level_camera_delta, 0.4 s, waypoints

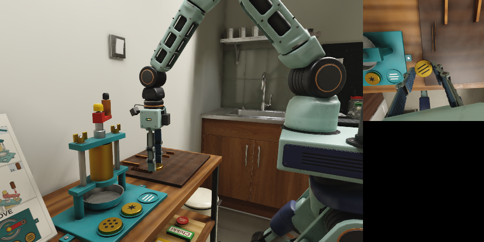R -86 261 709, 1 100 1, 22 -1 97, 50. Base. Camera 339, 0 17 99, 100 -1 0

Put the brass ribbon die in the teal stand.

R500500410500552499491 B500500500
